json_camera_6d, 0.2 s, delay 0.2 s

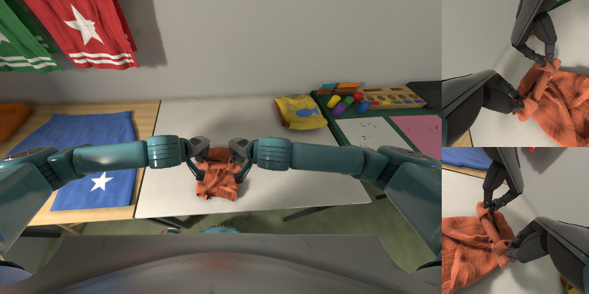R 55 46 534, 0 54 84, -44 -76 48, 0, tips 16 37 125, 21 51 126, 5 50 126. L -66 42 536, 0 55 84, -41 76 -50, 0, tips 16 -39 125, 22 -52 126, 3 -46 123. Base. Head 0 57. Camera 1346, 0 -54 -84
{"right": {"position": [0.055, 0.046, 0.534], "rotation": [-0.899, 0.368, -0.238, -0.438, -0.758, 0.483], "gripper": 0.000, "thumb": [0.016, 0.037, 0.125], "index": [0.021, 0.051, 0.126], "middle": [0.005, 0.050, 0.126]}, "left": {"position": [-0.066, 0.042, 0.536], "rotation": [0.912, 0.342, -0.227, -0.411, 0.764, -0.497], "gripper": 0.000, "thumb": [0.016, -0.039, 0.125], "index": [0.022, -0.052, 0.126], "middle": [0.003, -0.046, 0.123]}, "base": [0.000, 0.000, 0.000], "head": [0.000, 1.000]}

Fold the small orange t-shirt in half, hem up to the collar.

{"right": {"position": [0.055, 0.059, 0.537], "rotation": [-0.899, 0.368, -0.239, -0.439, -0.757, 0.484], "gripper": 0.000, "thumb": [0.019, 0.073, 0.108], "index": [0.018, 0.026, 0.113], "middle": [0.005, 0.038, 0.118]}, "left": {"position": [-0.067, 0.054, 0.539], "rotation": [0.911, 0.343, -0.228, -0.411, 0.763, -0.498], "gripper": 0.000, "thumb": [0.020, -0.076, 0.107], "index": [0.018, -0.026, 0.113], "middle": [0.005, -0.039, 0.119]}, "base": [0.000, 0.000, -0.001], "head": [-0.003, 1.000]}
